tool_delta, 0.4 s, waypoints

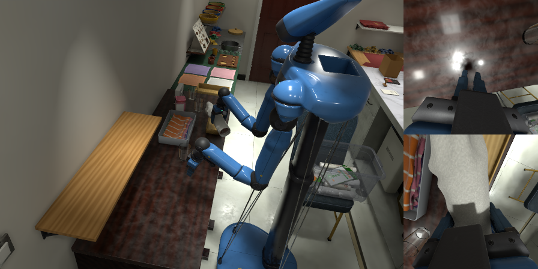R 192 1093 1748, -5 99 14, 93 0 36, 78. L 22 1106 1227, -21 96 17, 47 -5 88, 17. Base. Camera 1247, 4 57 82, 100 -7 0

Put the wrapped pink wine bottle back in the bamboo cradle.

R559522508497497524490 L499499500 B500500500
